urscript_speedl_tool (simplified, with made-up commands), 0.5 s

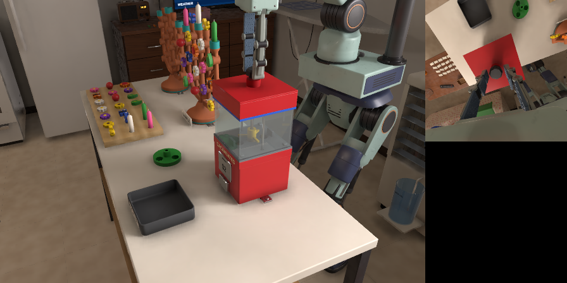R 84 256 766, 0 100 -1, -28 1 96, 45. Base. Camera 578, -1 51 86, 100 3 0

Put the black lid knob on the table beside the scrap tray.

speedl(in_tool([-0.001, -0.001, 0.000, 0.01, 0.00, 1.99]), a=5)
rq_move(173)
set_base([0.000, 0.000, 0.000])
